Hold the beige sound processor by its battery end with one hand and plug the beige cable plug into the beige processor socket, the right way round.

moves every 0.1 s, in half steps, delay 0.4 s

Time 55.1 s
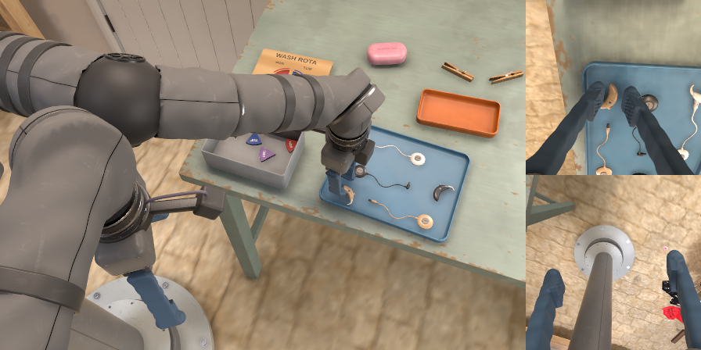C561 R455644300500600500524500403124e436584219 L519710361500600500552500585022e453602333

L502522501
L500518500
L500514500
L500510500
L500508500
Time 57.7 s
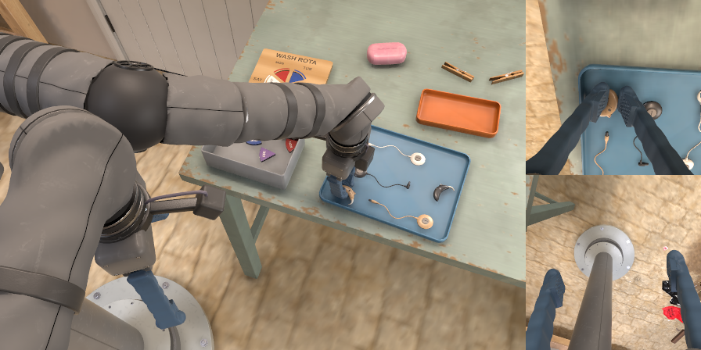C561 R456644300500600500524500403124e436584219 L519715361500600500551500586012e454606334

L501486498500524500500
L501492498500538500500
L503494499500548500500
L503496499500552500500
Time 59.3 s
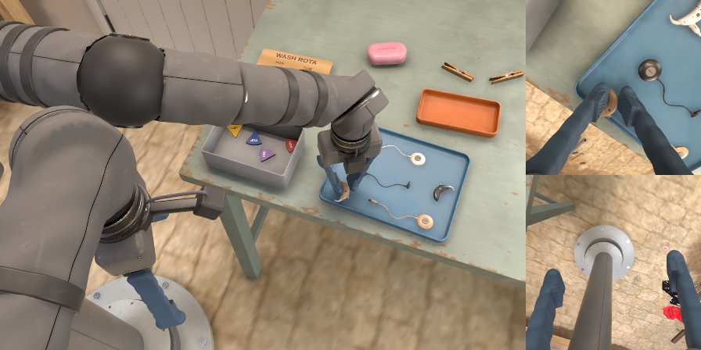C561 R455644300500600500524500403124e436584219 L520710360500600500600500509012e454599338

L502502496500554500500
L502504496500554500500
L503504499500554500500e501506498
L503504499500552500500e499506497
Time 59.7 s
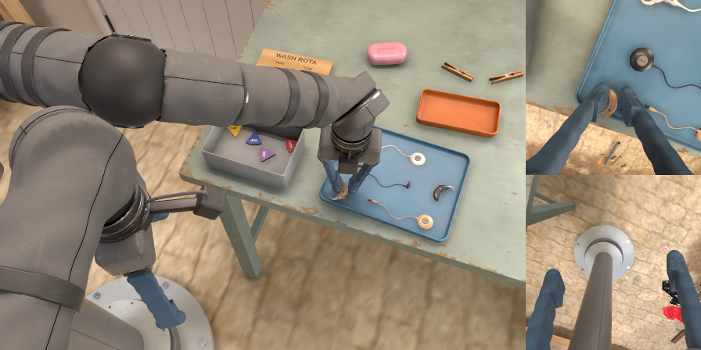C561 R455644300500600500524500403124e436584219 L520711360500600500597500477012e454600337

L501504498500552500500
L501504498500546500500e500502500
L501504498500536500500e498506495
L501510498498522499500e499512493
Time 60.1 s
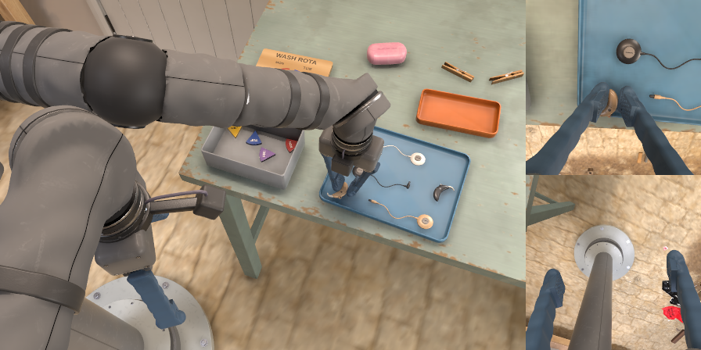C561 R455644300500600500524500403124e436584219 L521711359500600500585500447012e454601337

L500516500e500514496
L500516500e502512501
L500512500e502508501
Le500504500
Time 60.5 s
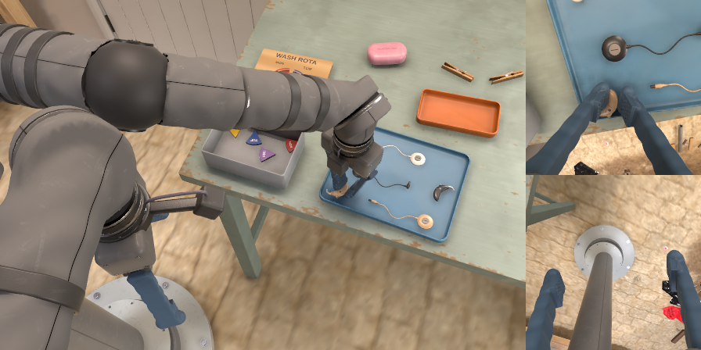C561 R455644300500600500524500403124e436584219 L521712359500600500570500428012e454602337

L500504500500500500505
L500502500
hold
hold
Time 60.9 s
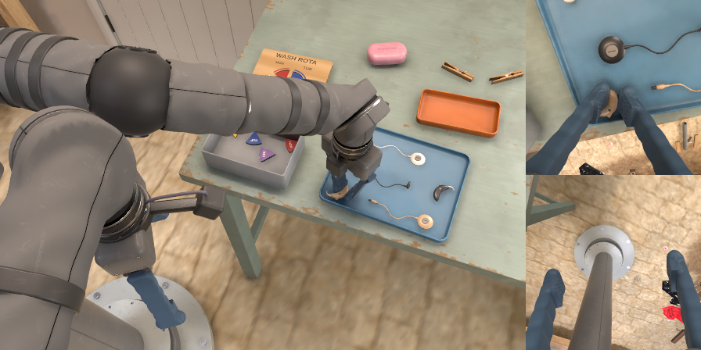C561 R455644300500600500524500403124e436584219 L521714359500600499569500427012e455603337

hold
hold
hold
hold
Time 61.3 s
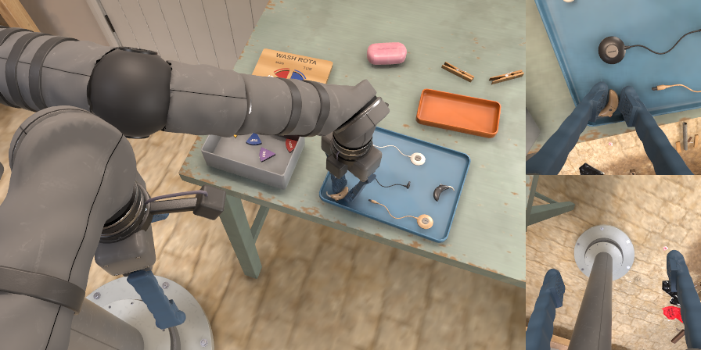C561 R455644300500600500524500403124e436584219 L521715359500600499569500427017e455604337

L500496500
L500490500
L500480500
L502474501
L505474498501510498500
L508480497501520498500
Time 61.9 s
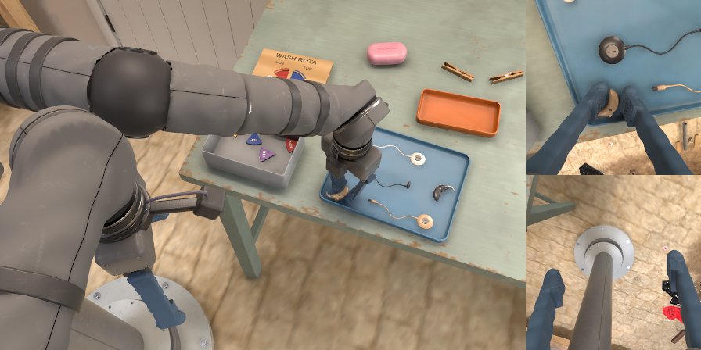C561 R456644300500600500524500403124e436584219 L521714359500600499569500427017e455603337

L512488493500532496500
L517492493498538495500
L520494492498542495500e502498505
L520496492498544495495e501502503
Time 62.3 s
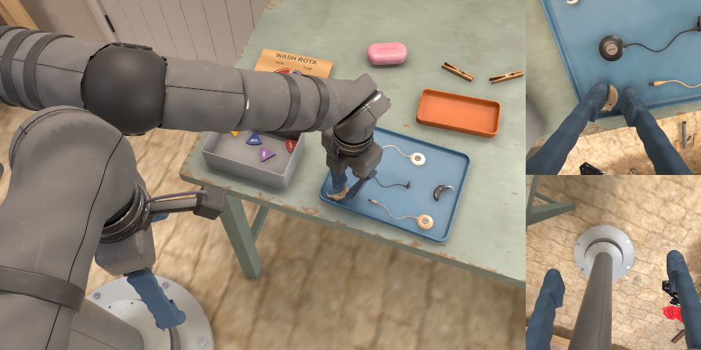C561 R455644300500600500524500403124e436584219 L521710359500600499567499425017e454600336

L518498491499544493500e501506498
L519500489499544493500e499506497
L518500491499544493500e500506500
L519502489499544493500e500510500
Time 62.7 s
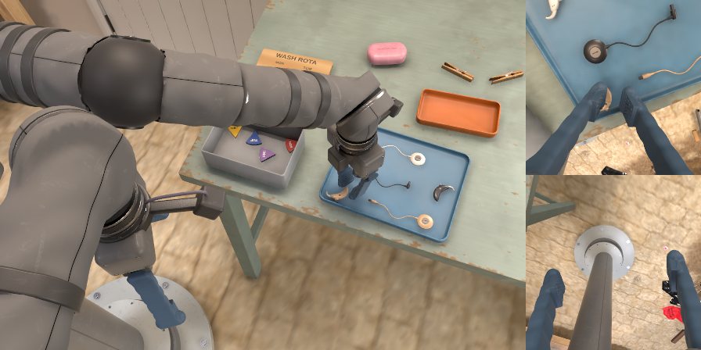C561 R455644300500600500524500403124e436584219 L524709358503600498548497412017e454600338

L520504492500542491500e501510498
L520506492502542492500
L520504492502544492500
L520504492502544492500e502508505
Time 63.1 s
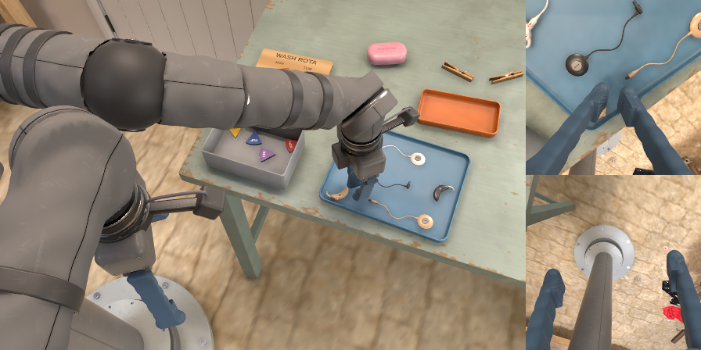C561 R455644300500600500524500403124e436584219 L527709356506600497523495403012e455601337

L518506491502544492500e502512501
L518508491502542492500e502514501
L518508491502542492500e502514501
L517508493503542490500e500514500
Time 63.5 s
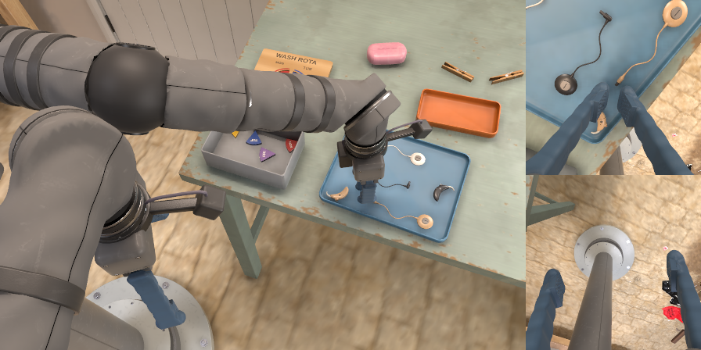C561 R455644300500600500524500403124e436584219 L531710354510599495496495400012e455603338

L517506493502538492500
L514504494504530493500
hold
L503502499501508498500
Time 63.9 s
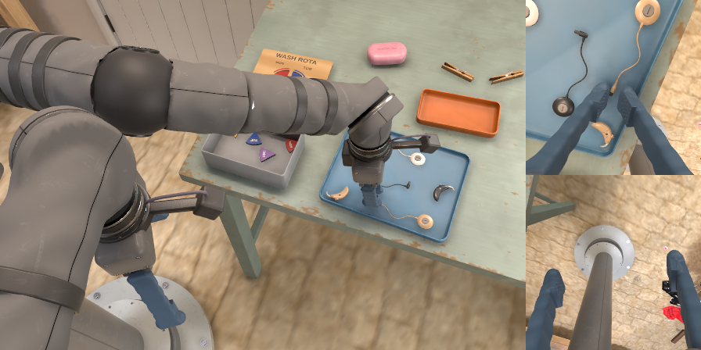C561 R455644300500600500524500403124e436584219 L534711353513599493471497404012e455605338

hold
hold
hold
L500502500500500500503
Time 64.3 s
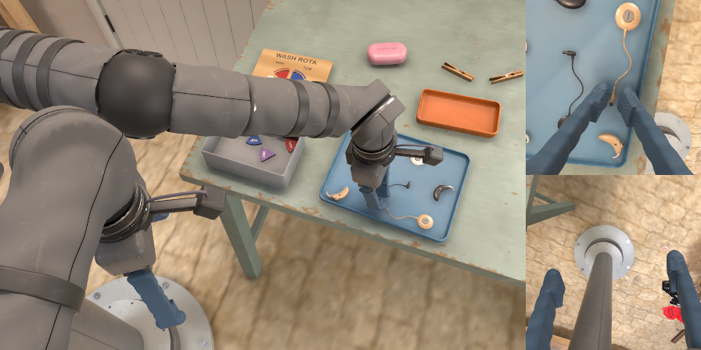C561 R455644300500600500524500403124e436584219 L536711352515599493455500411012e456606339

L500506500500500500503
L501510498500500500503
L501510498500500500503
L503510499500500500503
L502508501500500500495
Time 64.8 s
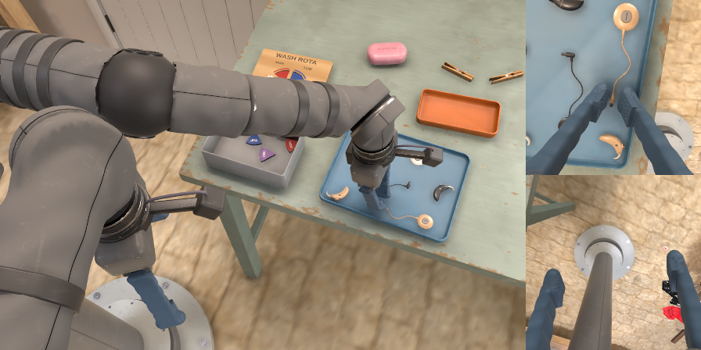C561 R455644300500600500524500403124e436584219 L536712352515599492455500411012e456606339

hold
L500504500
hold
hold
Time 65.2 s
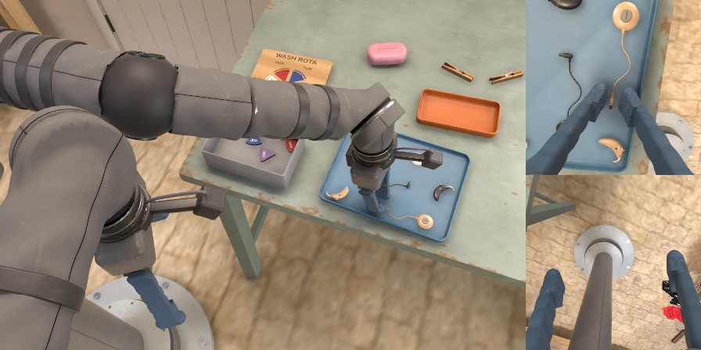C561 R455644300500600500524500403124e436584219 L536713352515599492454500411015e456608339

hold
hold
hold
hold
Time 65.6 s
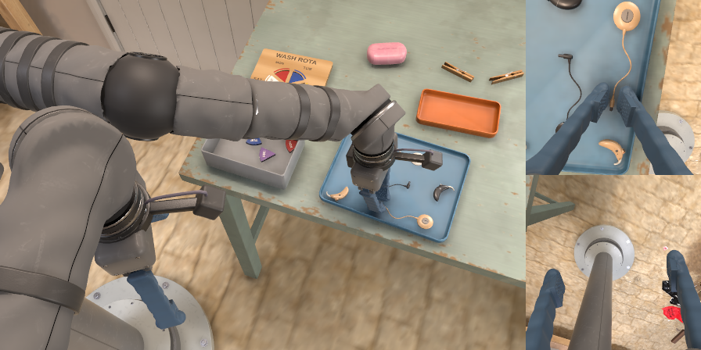C561 R455644300500600500524500403124e436584219 L536714352515599492455500411010e456608339

L500500500500500500503
L500500500500500500503
L500500500500500500503
L500500500500500500495
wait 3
L500502500
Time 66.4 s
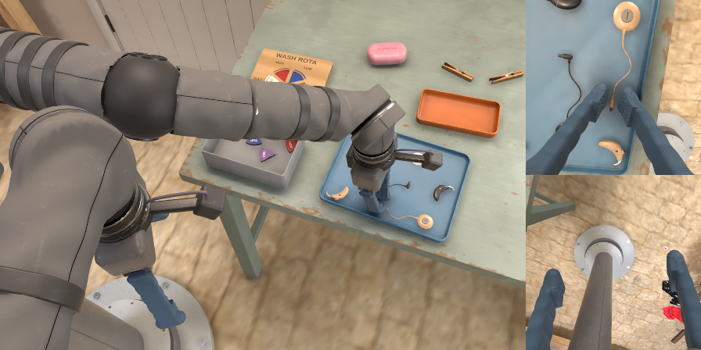C561 R455644300500600500524500403124e436584219 L536714352515599492455500411008e456608339

L500504500
L500506500
hold
L500504500
L500504500500500500495
hold
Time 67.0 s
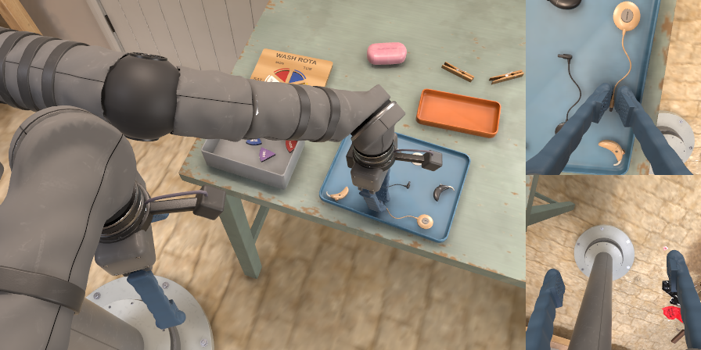C561 R455644300500600500524500403124e436584219 L536715352515599492455500411006e456609339

hold
hold
hold
hold
L500500500
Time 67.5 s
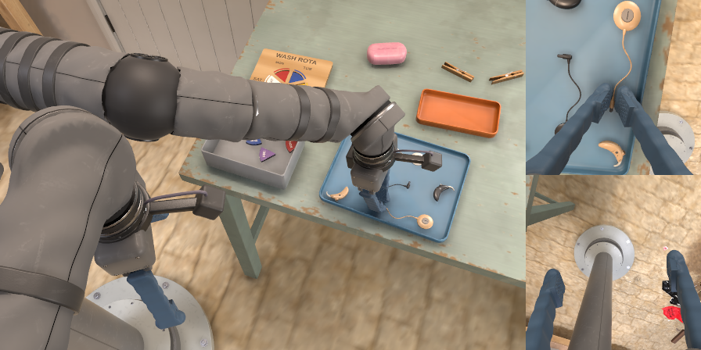C561 R455644300500600500524500403124e436584219 L536715352515599492455500411002e456609340

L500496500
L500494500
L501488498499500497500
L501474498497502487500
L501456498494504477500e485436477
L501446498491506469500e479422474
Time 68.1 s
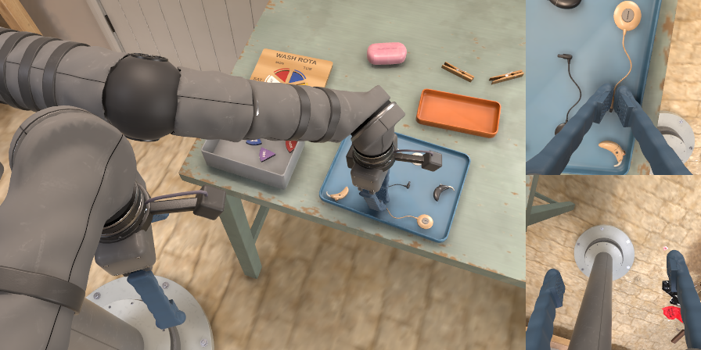C561 R455644300500600500524500403124e436584219 L536714352515599492455500411002e456609339

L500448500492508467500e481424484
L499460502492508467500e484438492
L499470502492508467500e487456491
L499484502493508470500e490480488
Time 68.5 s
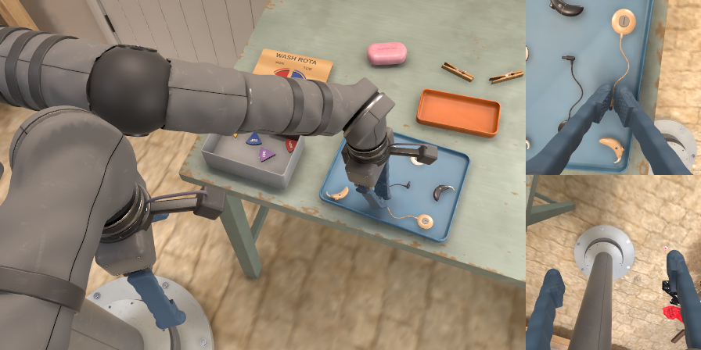C561 R455644300500600500524500403124e436584219 L537708351526596488453502412001e454599336

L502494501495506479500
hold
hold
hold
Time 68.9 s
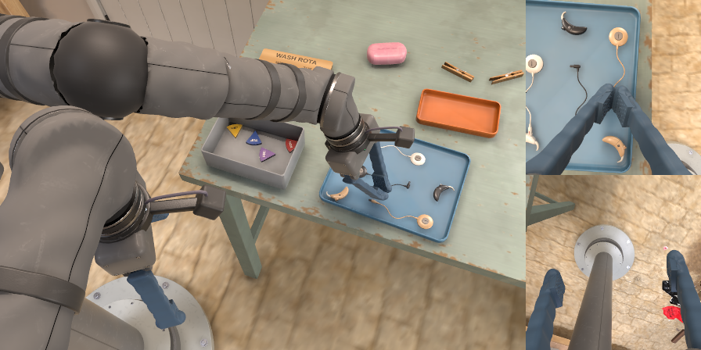C561 R455644300500600500524500403124e436584219 L536702351543588482450507414000e451591334

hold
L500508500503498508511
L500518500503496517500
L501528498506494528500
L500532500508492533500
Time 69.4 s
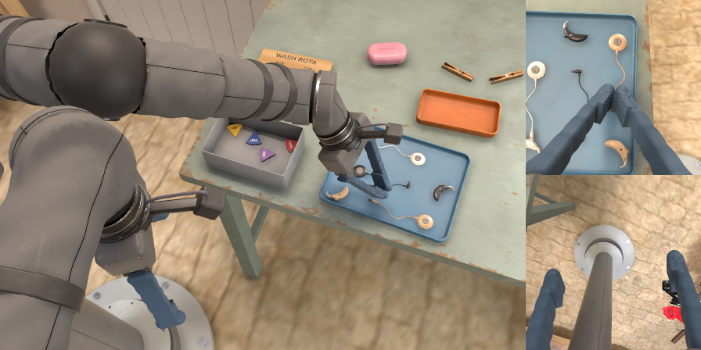C561 R455644300500600500524500403124e436584219 L537702351547586480449508415000e451591334

L498536499509492536500
L497536501510492534500
L499532502510492529500
L499526502508494524500
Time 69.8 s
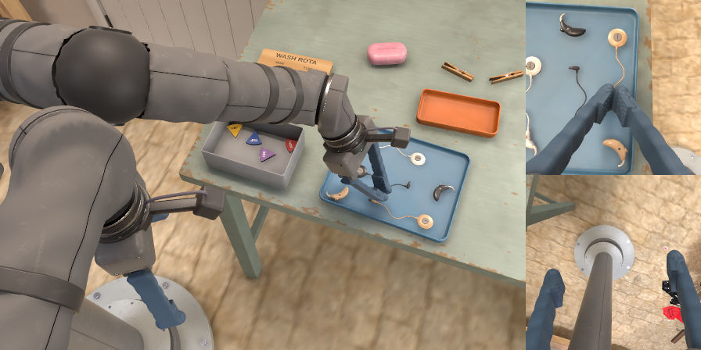C561 R455644300500600500524500403124e436584219 L537706351538591483450504414006e452597334

L497514501506496514500
hold
L499502502
hold
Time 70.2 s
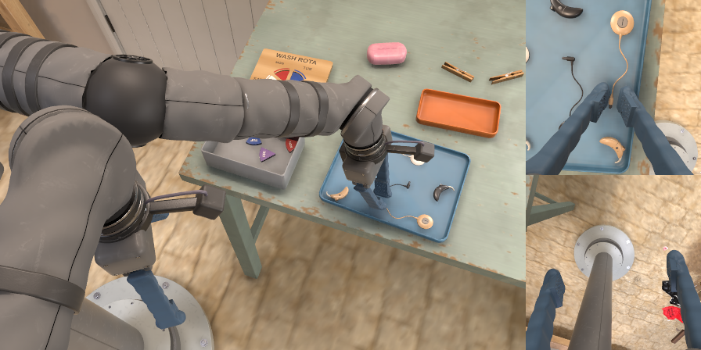C561 R456644300500600500524500403124e436584219 L536711351519598490454500411011e455608336

hold
L501502498500500500503
L501506498500500500503
L502508501500502500503
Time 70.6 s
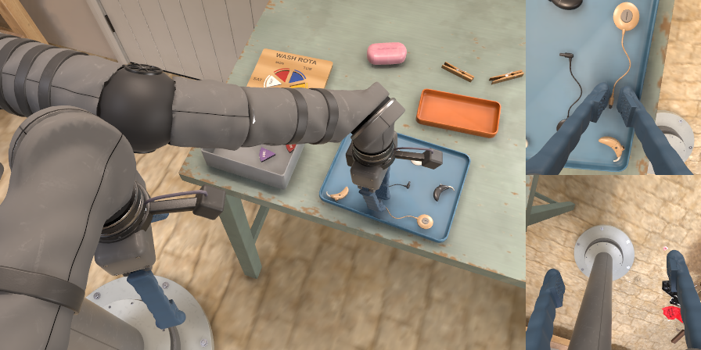C561 R455644300500600500524500403124e436584219 L536713352515599492455500411011e455610336

L502508501500502500503
L500506500500502500503
L500504500500500500495
hold
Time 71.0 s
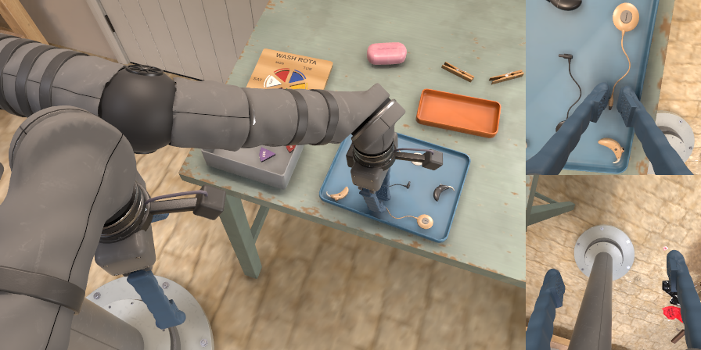C561 R456644300500600500524500403124e436584219 L536714351515599492455500411011e455611337

hold
L500500500
hold
hold
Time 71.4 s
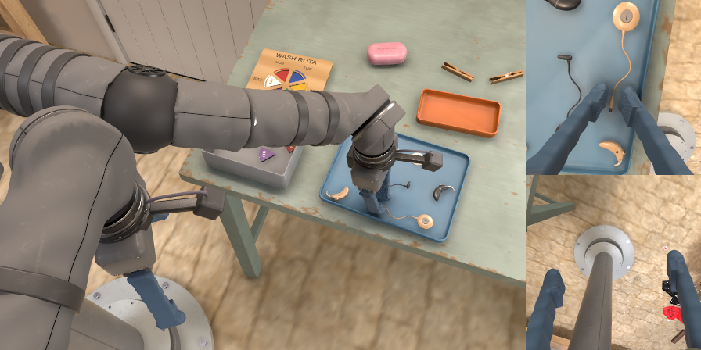C561 R455644300500600500524500403124e436584219 L536714352515599492454500411014e455611337

hold
L498500499
hold
L498500499500500500503
L500502500500500500503
L500504500500500500503
L500508500
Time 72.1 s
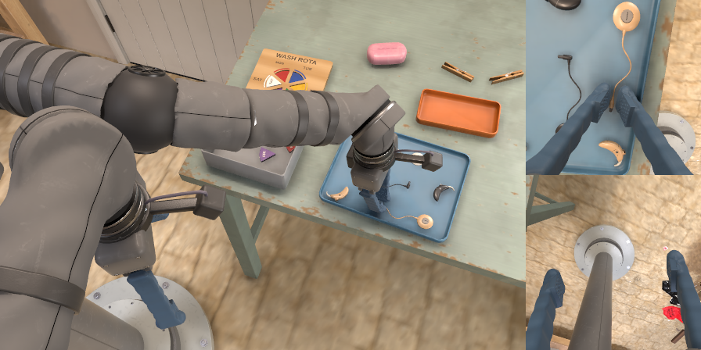C561 R455644300500600500524500403124e436584219 L536714352515599492454500411008e455611337

L499508502500500500497
L499508502500500500495
L499508502500500500494
hold
